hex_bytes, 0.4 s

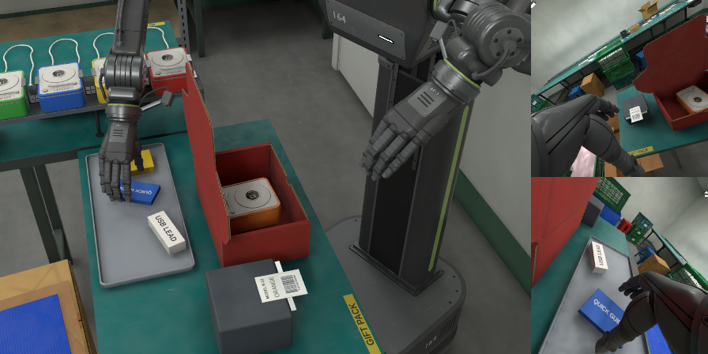R -257 816 952, 5 100 -5, -16 -4 -99, 79, tips 12 -6 104, 18 85 105, 3 86 105, -11 87 102, -24 86 87. L 175 569 723, -10 98 15, 85 0 52, 81, tips 13 10 103, 18 -89 104, 3 -90 105, -11 -90 102, -24 -88 86. Base. Camera 852, -1 65 76, 100 1 0

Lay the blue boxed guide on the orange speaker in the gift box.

7F77F08AC80080080074A8028B87FF7FF7427FE8017427FB80173A8017FF765829800800800800800800000800800800800800800800800800800800800800800800800800800
